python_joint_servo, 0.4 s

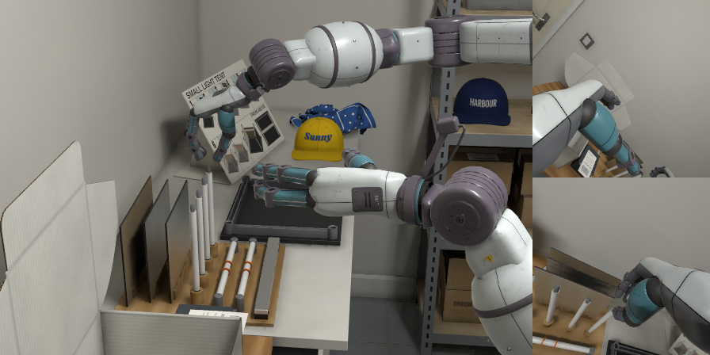R joints 77 64 -68 90 47 -57 50, 804 -504 1054, 12 -3 -99, 95 -29 12, 19, tips 22 38 153, 33 78 154, 9 77 155. L joints 27 21 -3 133 40 -58 87, 633 106 1259, 38 -92 -9, -92 -39 6, 119, tips 21 13 152, 30 -130 154, 6 -130 154. Torso joints 546. Base. Camera 723 1174 1685, -3 -92 -38, -100 3 -1
right.servo_j([1.344, 1.126, -1.180, 1.573, 0.828, -1.002, 0.875])
right.gripper.move(0.019)
right.move_thumb(0.022, 0.038, 0.153)
right.move_index(0.033, 0.078, 0.154)
right.move_middle(0.009, 0.077, 0.155)
left.servo_j([0.464, 0.370, -0.050, 2.329, 0.691, -1.020, 1.521])
left.gripper.move(0.119)
left.move_thumb(0.021, 0.013, 0.152)
left.move_index(0.030, -0.130, 0.154)
left.move_middle(0.006, -0.130, 0.154)
torso.move(0.546)
base.move(0.000, 0.000, 0.000)

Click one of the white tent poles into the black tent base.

right.servo_j([1.313, 1.118, -1.185, 1.557, 0.797, -0.979, 0.894])
right.gripper.move(0.007)
right.move_thumb(0.022, 0.045, 0.153)
right.move_index(0.033, 0.073, 0.154)
right.move_middle(0.009, 0.071, 0.155)
